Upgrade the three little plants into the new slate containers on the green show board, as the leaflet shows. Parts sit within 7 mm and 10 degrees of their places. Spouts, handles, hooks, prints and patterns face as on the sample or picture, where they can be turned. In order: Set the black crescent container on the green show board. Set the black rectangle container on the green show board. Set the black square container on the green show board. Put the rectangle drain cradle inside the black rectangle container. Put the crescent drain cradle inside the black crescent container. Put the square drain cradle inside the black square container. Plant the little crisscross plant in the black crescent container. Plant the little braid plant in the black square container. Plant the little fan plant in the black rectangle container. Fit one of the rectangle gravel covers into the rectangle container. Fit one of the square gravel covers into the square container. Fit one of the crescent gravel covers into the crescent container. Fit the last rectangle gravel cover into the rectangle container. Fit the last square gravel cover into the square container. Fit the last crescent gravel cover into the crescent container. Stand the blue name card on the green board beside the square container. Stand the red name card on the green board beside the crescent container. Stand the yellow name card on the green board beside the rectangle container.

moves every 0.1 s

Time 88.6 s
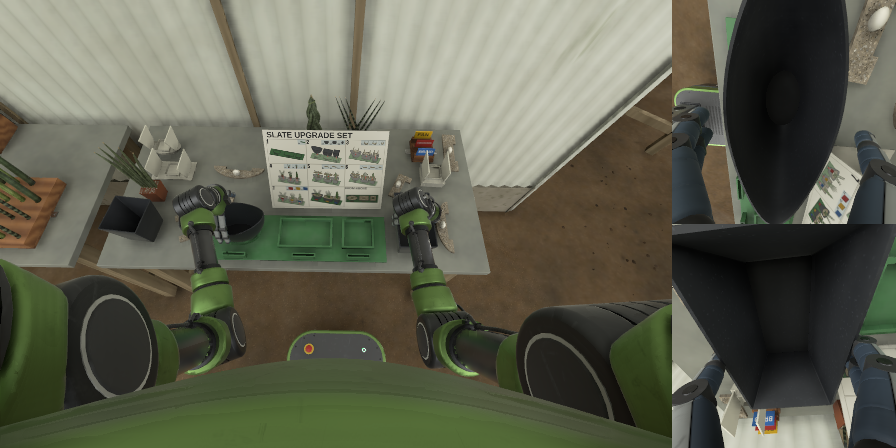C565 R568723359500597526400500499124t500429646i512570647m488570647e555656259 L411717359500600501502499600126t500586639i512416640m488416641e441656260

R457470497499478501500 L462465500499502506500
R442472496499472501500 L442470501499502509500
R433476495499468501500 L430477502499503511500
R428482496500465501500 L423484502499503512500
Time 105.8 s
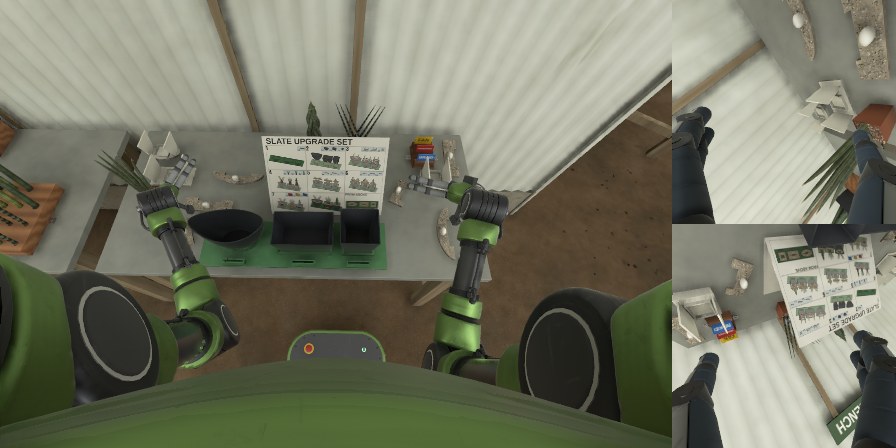C565 R571678367457558569411460478126t500419642i512580643m488580643e556657245 L377692381491545589435565460126t500584640i512417642m488417641e437655265

B541500500
B547500500
B552500500
B555500500
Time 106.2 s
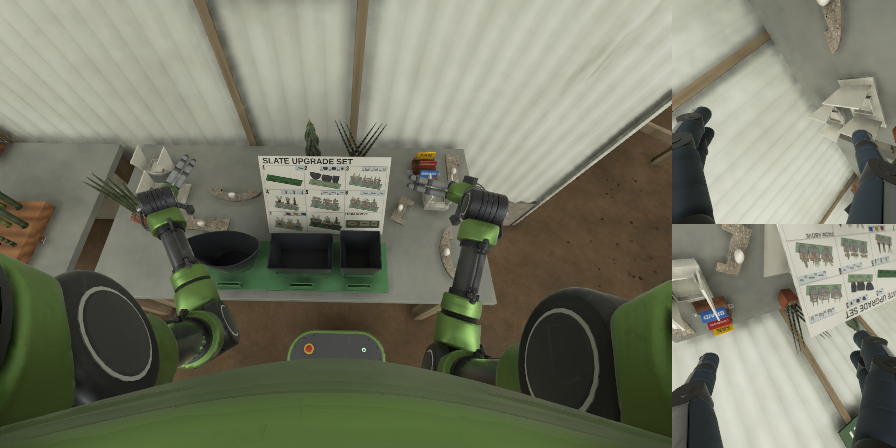C565 R571678367457558569411460478126t500419642i512580643m488580643e556657244 L377693380491545589435565460126t500584640i512417642m488417641e437655263

B557500500
B559500500
B560500500
B559500500
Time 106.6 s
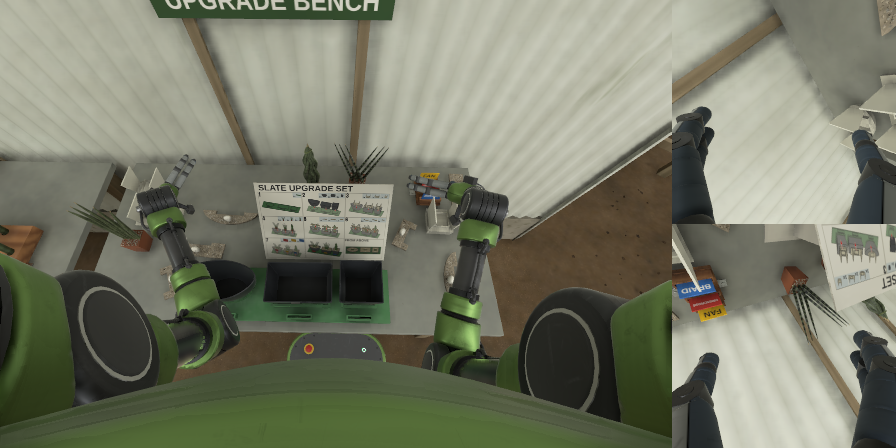C565 R571678366457559569411460478126t500419642i512580643m488580643e556657240 L377693380491546589435565460126t500584640i512417642m488417641e437655260

L500499498 B556500500
B553499500
B549499500
B544500500
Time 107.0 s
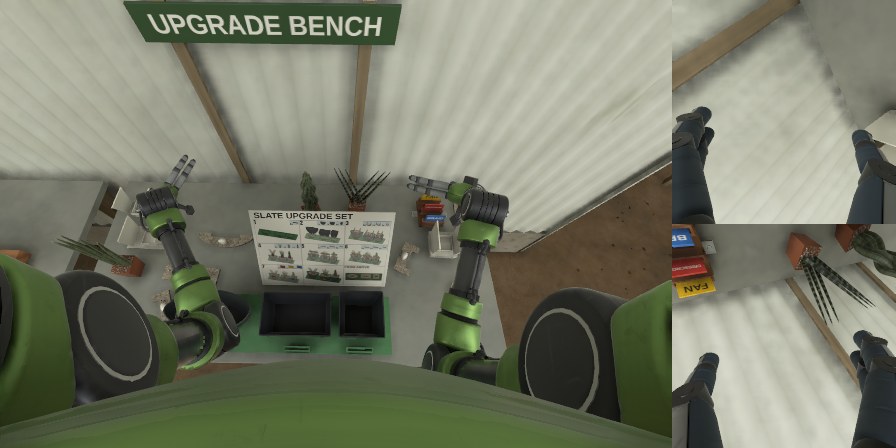C565 R571678366457559569411460478126t500419642i512580643m488580643e555657240 L377693379491546589435565460126t500584640i512417642m488417641e437655259

B537500499
B530500499
B523500500
B515500501
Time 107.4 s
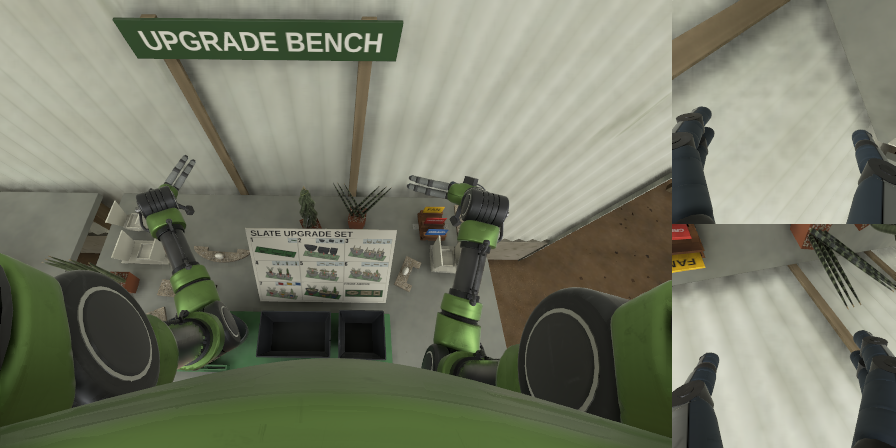C565 R571678365457559569411460478126t500419642i512580643m488580643e555657241 L377693379491546589435565460126t500584640i512417642m488417641e437655260

B507500500
hold
hold
hold
